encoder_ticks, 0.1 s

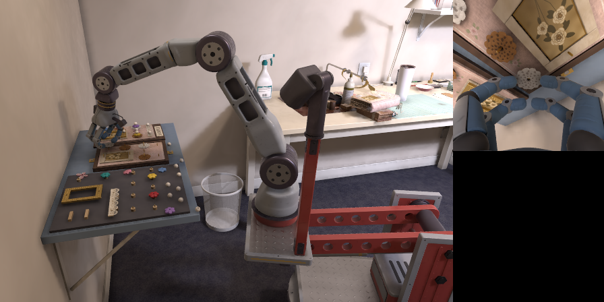R joints 4 25 87 -5 54 -69, 952 -56 857, 24 -8 -97, 37 93 1, 33, tips 19 -24 132, 18 25 132, -18 11 127, -18 -11 127. Torso joints 153. Base. Camera 387 1019 1382, 9 -89 -44, -99 -11 0
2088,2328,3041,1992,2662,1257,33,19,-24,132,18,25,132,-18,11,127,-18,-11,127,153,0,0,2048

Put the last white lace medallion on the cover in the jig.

2088,2330,3046,1991,2654,1258,19,19,-16,128,18,13,127,-18,11,126,-18,-11,126,153,0,0,2048
